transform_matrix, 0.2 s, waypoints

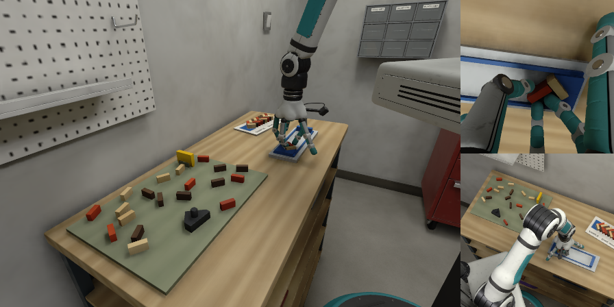R 459 244 859, 0 0 -100, -3 100 0, 21, tips 0 -20 147, 104 -34 137, 11 15 146, -11 15 146, -104 -33 137. Base. Camera -266 585 1207, 88 -16 -45, -20 -98 -3
matrix: -1.000 -0.028 0.001 0.459 -0.028 1.000 -0.001 0.244 -0.001 -0.001 -1.000 0.859; gripper: 0.021; thumb: 0.000 -0.020 0.147; index: 0.104 -0.034 0.137; middle: 0.011 0.015 0.146; ring: -0.011 0.015 0.146; little: -0.104 -0.033 0.137
base: 0.000 0.000 0.000

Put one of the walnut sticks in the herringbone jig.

matrix: -1.000 -0.024 0.000 0.456 -0.024 1.000 -0.001 0.252 0.000 -0.001 -1.000 0.878; gripper: 0.023; index: 0.111 -0.036 0.131; middle: 0.011 0.016 0.146; ring: -0.012 0.015 0.147; little: -0.111 -0.036 0.131
